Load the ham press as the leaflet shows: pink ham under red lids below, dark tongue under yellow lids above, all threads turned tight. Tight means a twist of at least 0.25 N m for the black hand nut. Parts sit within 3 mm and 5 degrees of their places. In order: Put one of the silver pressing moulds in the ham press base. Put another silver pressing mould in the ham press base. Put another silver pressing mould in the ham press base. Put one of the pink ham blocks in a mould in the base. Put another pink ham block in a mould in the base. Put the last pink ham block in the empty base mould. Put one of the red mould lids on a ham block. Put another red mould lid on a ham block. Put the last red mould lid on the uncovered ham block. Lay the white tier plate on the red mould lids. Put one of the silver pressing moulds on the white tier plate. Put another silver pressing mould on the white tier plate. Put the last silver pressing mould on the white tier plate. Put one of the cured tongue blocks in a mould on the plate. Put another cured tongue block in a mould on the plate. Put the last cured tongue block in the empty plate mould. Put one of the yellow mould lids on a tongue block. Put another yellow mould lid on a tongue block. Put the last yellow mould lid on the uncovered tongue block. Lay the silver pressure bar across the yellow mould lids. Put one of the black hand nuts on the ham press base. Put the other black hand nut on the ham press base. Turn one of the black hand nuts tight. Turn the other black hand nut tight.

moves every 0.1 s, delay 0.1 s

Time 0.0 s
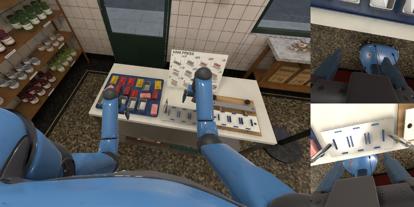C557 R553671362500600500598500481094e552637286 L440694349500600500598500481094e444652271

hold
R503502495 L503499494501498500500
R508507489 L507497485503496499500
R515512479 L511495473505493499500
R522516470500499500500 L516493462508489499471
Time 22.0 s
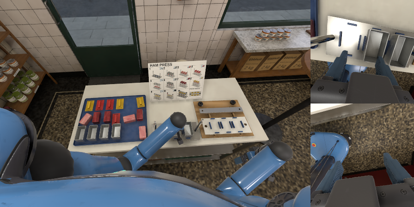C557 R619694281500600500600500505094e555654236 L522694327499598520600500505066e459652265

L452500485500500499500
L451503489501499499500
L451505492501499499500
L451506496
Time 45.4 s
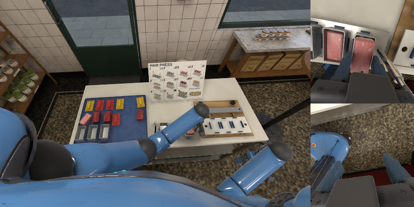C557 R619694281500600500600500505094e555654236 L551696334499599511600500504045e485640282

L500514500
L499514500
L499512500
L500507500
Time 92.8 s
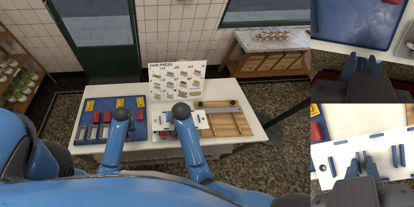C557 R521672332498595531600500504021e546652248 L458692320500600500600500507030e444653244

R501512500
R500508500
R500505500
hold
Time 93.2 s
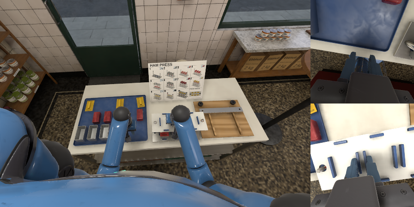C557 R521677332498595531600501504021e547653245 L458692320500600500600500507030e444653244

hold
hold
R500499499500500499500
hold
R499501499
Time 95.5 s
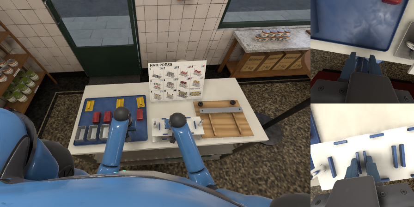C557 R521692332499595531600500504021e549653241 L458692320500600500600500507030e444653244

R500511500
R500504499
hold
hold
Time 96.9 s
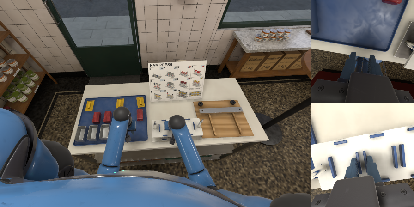C557 R521698332499595531600500504030e549653240 L458692320500600500600500507030e444653244

hold
R501494499 L496501501
R501485499 L487502502
R505478497500498500500 L476504504501500500500
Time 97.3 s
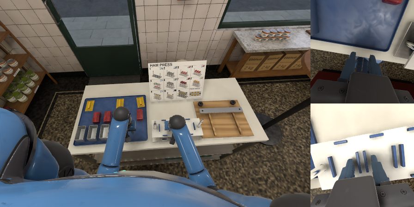C557 R521697332499595531600500504039e549653240 L458692320500600500600500507030e444653244

R513473492499496500500 L466507506502500500500
R523475486497493499500 L459509507503500501535
R533480481496491499500 L456510508504500501500
R541487477496490499500 L455511508505500501500
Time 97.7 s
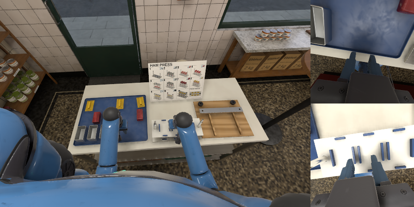C557 R525687329497595530600500509039e550654238 L446695323501600502600499507030e446653243

R544495475496489499500 L455511508505500501500
R545500476496489499500 L456511508504500501500
R545503476496489498500 L458512508
R545505476496490498500 L466511507502500501500
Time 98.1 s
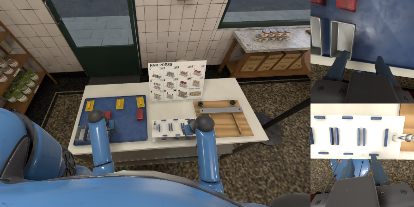C557 R545683318493597523596500527039e551654230 L423700327501600509600499507065e448653247

R546507477496490498500 L476508505
R546508477496490497500 L486505502
R546509476496490497500
R546509476496489497500
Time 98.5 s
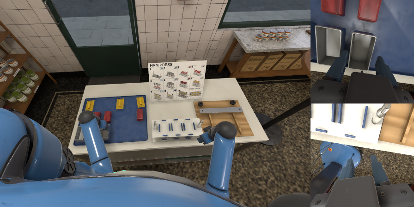C557 R566685308493598516591500542039e549653225 L413704329500599511600499507065e447654251

R547508477496489497500 L500499500
R547507477496489497500
R546508477496489496500
R546508476496489496500
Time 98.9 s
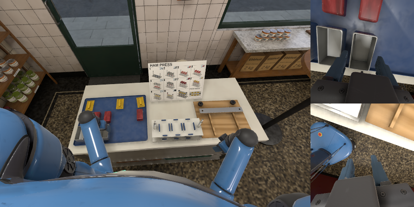C557 R584688299493599511584500555039e548653228 L412704329500599511600500507065e447654251

R547507476495489496500
R546507477495489496500
R544507478496489497500
R537506482497491497500
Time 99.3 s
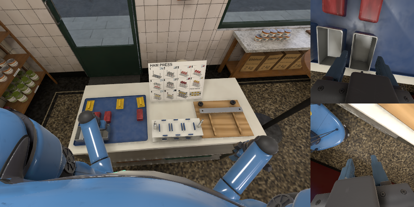C557 R606692287497600503571500570039e551654233 L412704329500599511600500507065e447654251

R526504487498494497500
R515502492
R506501497
hold
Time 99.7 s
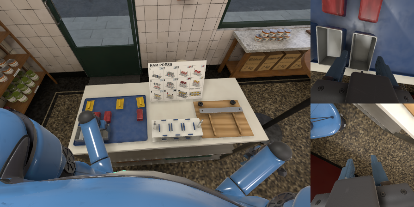C557 R618694281500600500564500577039e555654236 L412704329500599511600500507065e447654251

hold
hold
L500508502
L500517503
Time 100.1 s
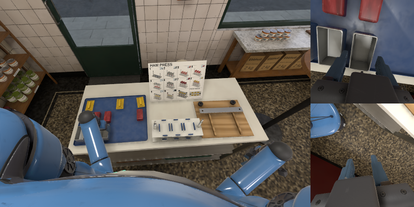C557 R619694281500600500564500576039e555654236 L412704329500599511600500507065e447654251

L499519502
L499516501
L500509501
hold
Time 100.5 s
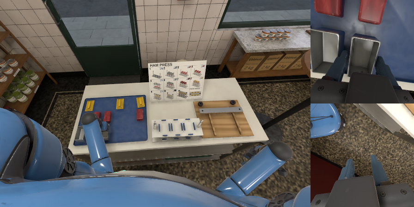C557 R619694281500600500564500576039e555654236 L412712330500599511600500507065e447654252

hold
L500500499500499500480
hold
L500500500
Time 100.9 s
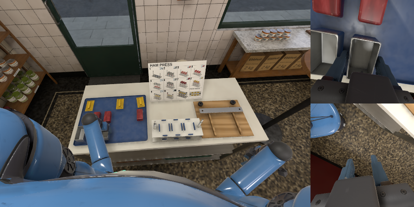C557 R619694281500600500564500576039e555654236 L412713330500599511600500508065e447654252

hold
hold
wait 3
L501489500
L505477501
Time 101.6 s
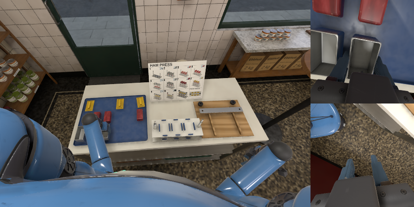C557 R619694281500600500564500576039e555654236 L412713330500599511600500508056e447654252

L516469505
L527466508
L538470511500501500500
L545475513
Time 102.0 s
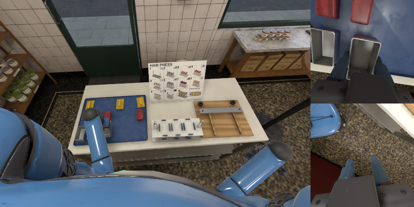C557 R619694281500600500564500576039e555654236 L419700332499599511600500508056e447654251

L549480514
L551484514
L552486514501500499500
L552487514
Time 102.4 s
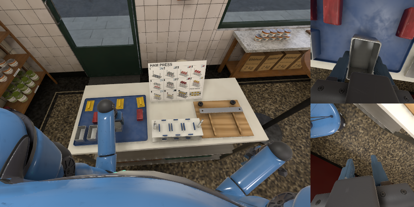C557 R619694281500600500564500576039e555654236 L440691338499599511600501507056e446654254

L552489514502501499500
L553491514502501499500
L554493514502501499500
L554494514502501498500
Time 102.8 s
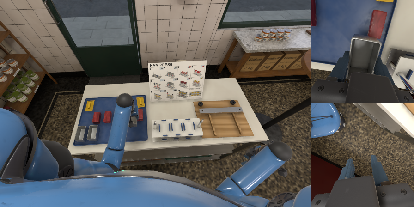C557 R619694281500600500564500576039e555654236 L463686344499599513600500506056e447653262

L553495513
L554495512
L555495509
L555495504500501498500
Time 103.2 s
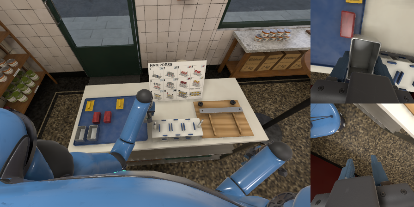C557 R619694281500600500564500576039e555654236 L487684349500599514600499506056e454651272

L555494499
R500500499 L554494493499500499500
L553495488499500500500
L552497484499500501500
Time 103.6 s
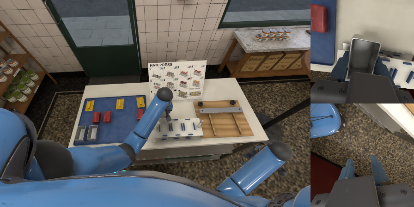C557 R619694281500600500564500576039e555654236 L511682349502599514600498505056e465648280

L551499480498501501500
L550502478
L546505479499500500500
L541507481499500500500
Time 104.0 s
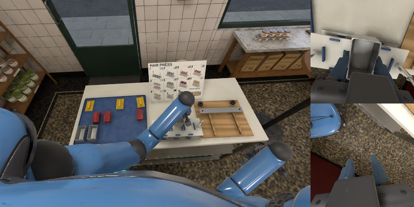C557 R619694281500600500564500576039e555654236 L534682341500599512600500504056e477643282

L531507486
L520506491
L510504495
L505502497
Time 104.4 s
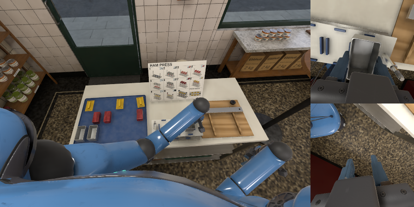C557 R618694281500600500564500576039e555654236 L548686334499599511600500504056e484640282

L502500499
hold
hold
L502505500
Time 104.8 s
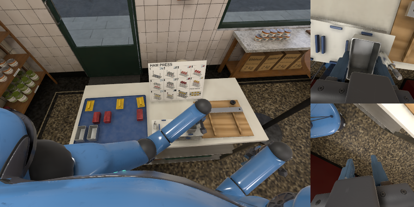C557 R619694281500600500564500576039e555654236 L550686333500599511600500504056e485640282

L503510499
L502511499
L501510500
L500506500
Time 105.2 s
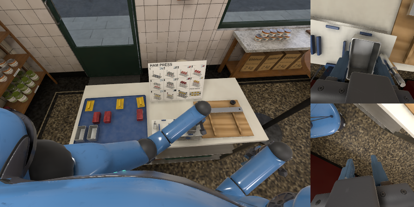C557 R619694281500600500564500576039e555654236 L551691333500599511600500504056e485639282

hold
hold
L500500500500500500510
hold
hold
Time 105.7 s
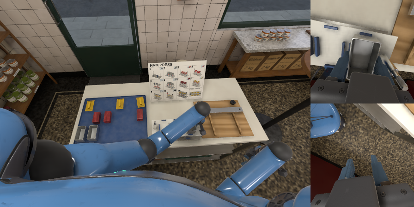C557 R619694281500600500564500576039e555654236 L551692333500599511600500504056e485640282

hold
hold
hold
L500494500
L500483499
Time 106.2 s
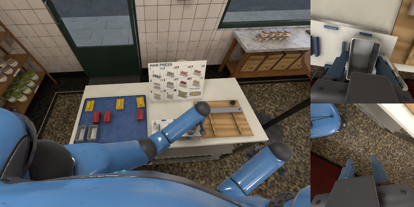C557 R619694281500600500564500576039e555654236 L551692333500599511600500504066e485640282

L495474499501500500500
L487469500502500499500
L475468500503500497500
L462471499504500496500
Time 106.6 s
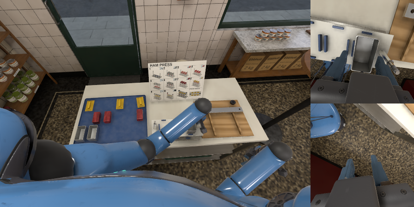C557 R618694281500600500564500576039e555654236 L548681333501599512600499504066e484641281

L453476499505500496500
L449482499505499496500
L447487499505499497500
L446491500505499498500
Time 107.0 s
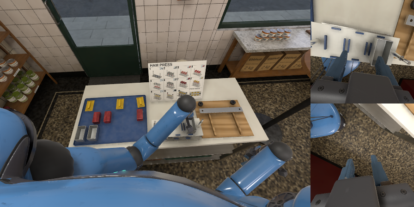C557 R619694281500600500564500576039e555654236 L532671333507598519600492504066e470648275

L446494500505499499500
L445497499505500500500
L444501499504500501500
L444504499503499502500
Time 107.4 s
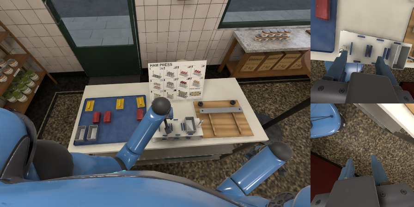C557 R619694281500600500564500576039e555654236 L506667333511596527599488504066e455653265

L444507499502499503500
L444509498501499504500
L445511498501499504500
L445512498500499505500
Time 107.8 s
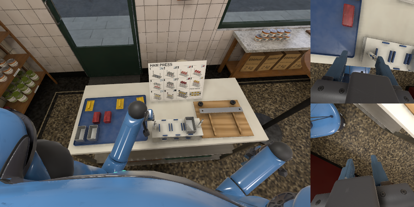C557 R619694281500600500564500576039e555654236 L481669332508595530599491504066e445654253

L445514498499499505500
L446516498499499504500
L446518498498499504500
L447519497498499504500
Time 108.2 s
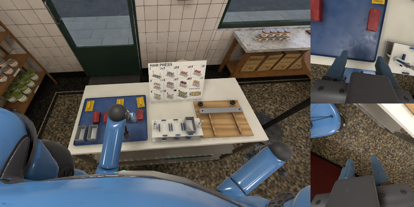C557 R619694281500600500564500576039e555654236 L457675331502596529600496505066e444653243

L448520497498499503500
L448522496497499503500
L449524496497499502500
L450525496497499501500
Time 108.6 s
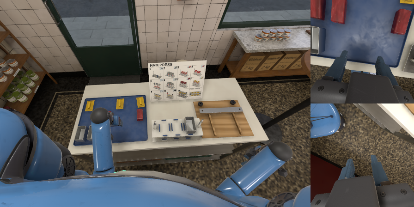C557 R619694281500600500564500576039e555654236 L434684330498597526600500506066e448653240

L450525496
L449524496498500500500
L450523495498500500500
L452523495
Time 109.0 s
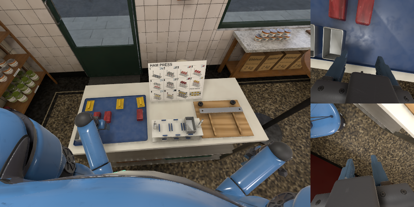C557 R619694281500600500564500576039e555654236 L412695328499597522600500507066e450653246

L460520496499499501500
L471514497
L482508499
L493504499
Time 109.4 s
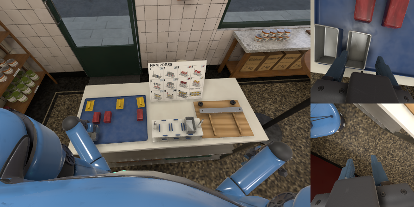C557 R619694281500600500564500576039e555654236 L395703327499598521600500507066e446654253

hold
L500500499500500500500
hold
hold
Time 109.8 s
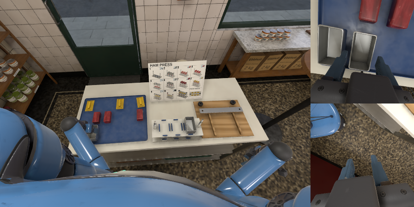C557 R619694281500600500564500576039e555654236 L393704326498598521600500507066e446654254

L499509503
L499518505
L499519505
L500516504
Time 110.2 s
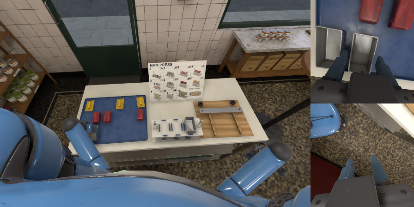C557 R619694281500600500564500576039e555654236 L393708328499598521600500507066e445654255

L500510502
hold
hold
L500499500500500500479
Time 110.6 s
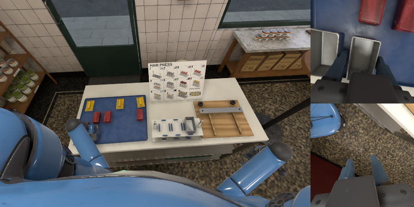C557 R619694281500600500564500576039e555654236 L392713329498598521600500507066e445654255

hold
hold
hold
hold
hold
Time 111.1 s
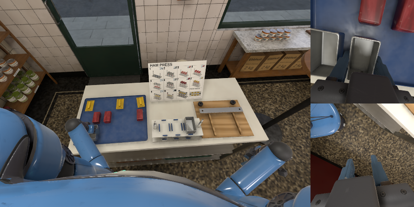C557 R619694281500600500564500576039e555654236 L392713329499598521600500507056e445654255

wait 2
L502490500
L505480501
L514473503
L526471505
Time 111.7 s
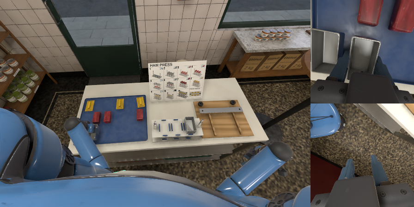C557 R619694281500600500564500576039e555654236 L393708329498598521600500507056e445654255

L537474508
L544478510
L548483511499500499500
L549487512
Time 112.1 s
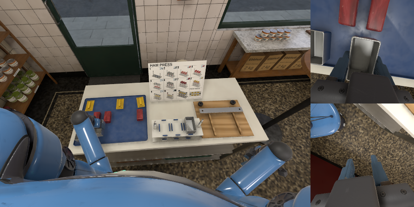C557 R619694281500600500564500576039e555654236 L409697332498598521600501508056e447654251

L550489512
L550490511
L550492511500501499500
L550492512
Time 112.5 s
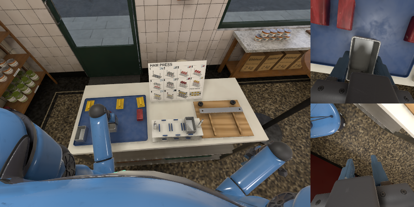C557 R619694281500600500564500576039e555654236 L431692337498598519600500508056e447654249

L551492512501501500500
L551493512502501500500
L551494512502501499500
L551494513502500498500
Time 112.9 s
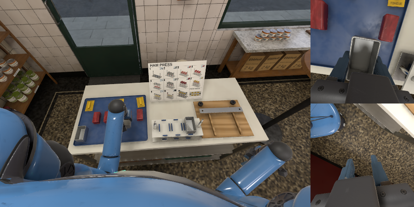C557 R619694281500600500564500576039e555654236 L453689342498598521600501506056e446654254

L551493513502500498500
L551493513503501498500
L551493512503501498500
L552492510502501498500
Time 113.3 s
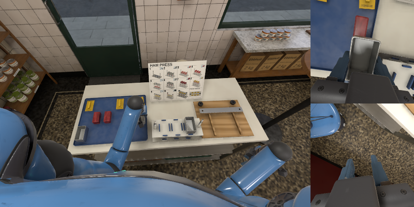C557 R619694281500600500564500576039e555654236 L476686347499597524600499506056e449653262

L552492508
L552493504501500498500
L552493497500500498500
L550494490499501500500
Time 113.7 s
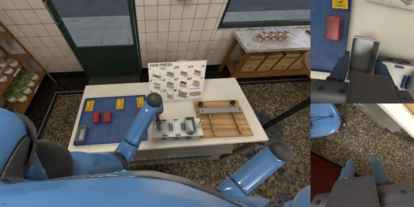C557 R619694281500600500564500576039e555654236 L499683351501597526600497505056e457651271

L547498482498501501500
L544501475497501501500
L537505471497500501500
L530508472497500501500
